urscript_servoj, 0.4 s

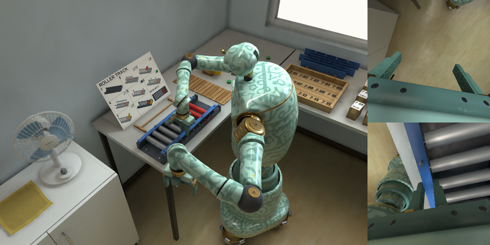R joints 107 5 -99 102 -116 99 6, 406 37 884, -2 -4 -100, 85 -52 0, 19. L joints 127 95 -101 123 -130 127 -121, 362 443 967, 1 -1 -100, -97 25 -1, 110. Torso joints 237. Base. Camera 196 1128 1998, 14 -71 -69, -99 -14 -5
servoj([1.8743, 0.0920, -1.7273, 1.7728, -2.0204, 1.7333, 0.1106]) # right
rq_move(211) # right
servoj([2.2160, 1.6587, -1.7601, 2.1501, -2.2603, 2.2239, -2.1101]) # left
rq_move(0) # left
set_torso([0.237])
set_base([0.000, 0.000, 0.0000])

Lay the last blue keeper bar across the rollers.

servoj([1.8624, 0.0891, -1.7381, 1.7684, -2.0280, 1.7214, 0.1067]) # right
rq_move(255) # right
set_base([0.000, 0.000, -0.0004])
